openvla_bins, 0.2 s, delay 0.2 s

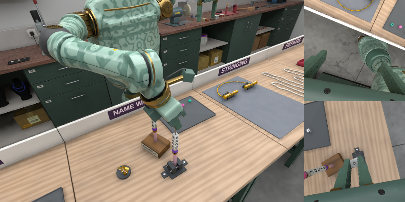R 66 63 467, 42 59 69, 50 48 -72, 15. L 288 -445 868, 7 81 59, -77 41 -48, 110. Base. Camera 564, -7 -81 -59

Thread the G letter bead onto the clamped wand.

129 132 131 128 128 128 25 128 128 128 128 128 128 255 128 128 128
